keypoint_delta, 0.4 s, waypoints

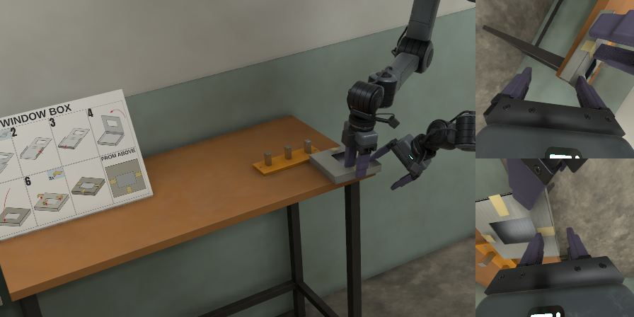R 232 875 1618, -13 99 6, 37 11 -92, 46. L 318 912 1654, -64 66 40, -56 -75 35, 87. Base. Camera 1709, -4 45 89, 100 9 0

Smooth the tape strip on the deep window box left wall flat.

R501492500499499499500499499 L501503500504508499501498500 B500500500
